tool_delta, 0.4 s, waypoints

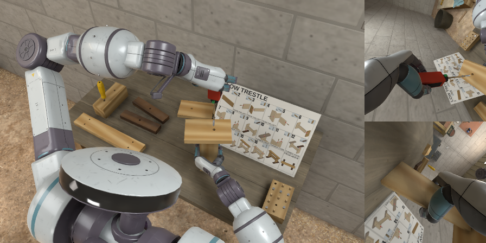R 70 1095 784, 23 1 97, -97 2 23, 24, tips 22 28 150, 30 80 151, 7 66 151. L 76 694 742, 26 70 66, -93 0 37, 35, tips 21 -30 153, 29 -85 154, 5 -85 155. Base. Camera 1222, -3 77 64, 100 4 0

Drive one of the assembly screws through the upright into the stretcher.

R500500500500500499485t504543486i499486497m500490496 L510496508500500500485t505450479i500534487m501518494 B500500500
